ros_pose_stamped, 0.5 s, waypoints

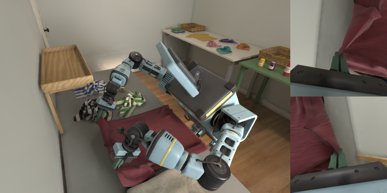R 670 -192 918, 60 26 -76, 79 0 62, 3. L 669 158 925, 49 -10 -87, -87 1 -49, 2. Base. Camera 758 635 1611, -36 -75 -56, -90 43 0
right_pose: {position: {x: 0.6701, y: -0.1922, z: 0.9178}, orientation: {x: 0.632, y: 0.693, z: 0.316, w: 0.143}}
right_gripper: {position: 0.0027}
left_pose: {position: {x: 0.6694, y: 0.1581, z: 0.9251}, orientation: {x: -0.671, y: 0.695, z: -0.212, w: 0.146}}
left_gripper: {position: 0.0025}
base: {forward: 0.0000, left: 0.0000, turn_left: 0.000}

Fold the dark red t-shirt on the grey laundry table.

right_pose: {position: {x: 0.7090, y: -0.1931, z: 0.8816}, orientation: {x: 0.630, y: 0.691, z: 0.320, w: 0.152}}
right_gripper: {position: 0.0006}
left_pose: {position: {x: 0.7091, y: 0.1577, z: 0.8874}, orientation: {x: -0.671, y: 0.695, z: -0.214, w: 0.148}}
left_gripper: {position: 0.0000}
